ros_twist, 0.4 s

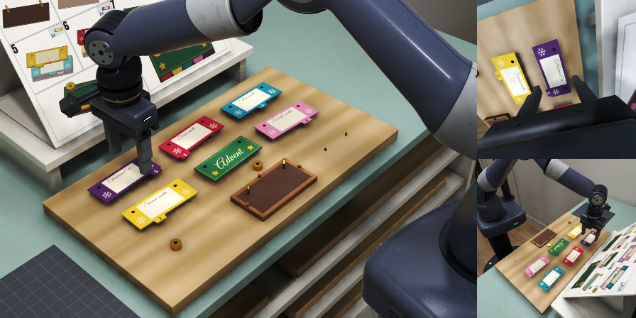R 552 332 74, 1 0 -100, 97 24 1, 64. Camera -330 701 843, 64 -43 -64, -57 -82 -2

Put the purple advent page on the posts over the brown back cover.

twist: {linear: {x: 0.001, y: 0.005, z: -0.055}, angular: {x: 0.00, y: 0.00, z: 0.00}}
gripper: {position: 0.064}
